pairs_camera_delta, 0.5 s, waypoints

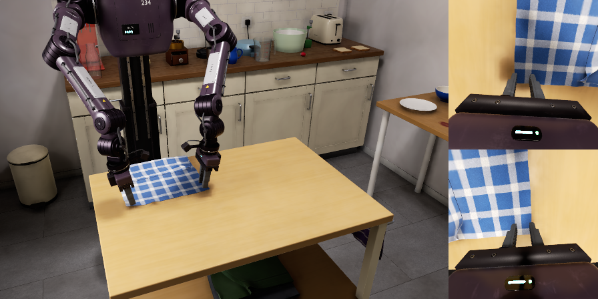R -311 163 1300, 16 84 52, 38 43 -82, 26. L -74 116 1388, -16 90 41, -37 -44 82, 26. Base. Camera 1597, 0 -88 -47

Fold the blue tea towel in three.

R: position x=+1 y=+11 z=+7 rotation rx=-0.3 ry=+0.5 rz=+0.0 | L: position x=-1 y=+10 z=+7 rotation rx=+0.0 ry=+0.1 rz=-0.2 | base forward=+0 left=+0 turn_left=+0.0
